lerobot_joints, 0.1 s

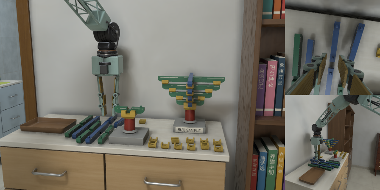R joints 17 54 73 0 53 -18, 945 -284 64, 0 0 -100, 0 -100 0, 32. Torso joints 221. Camera -260 -678 378, 96 19 -19, 20 -98 -1
{"j1.pos": 17.3, "j2.pos": 53.9, "j3.pos": 72.6, "j4.pos": 0.2, "j5.pos": 53.2, "j6.pos": -17.6, "grip.pos": 18, "t1.pos": 221.2}

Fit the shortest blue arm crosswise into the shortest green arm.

{"j1.pos": 17.3, "j2.pos": 54.4, "j3.pos": 72.6, "j4.pos": 0.2, "j5.pos": 52.8, "j6.pos": -18.2, "grip.pos": 18, "t1.pos": 221.2}
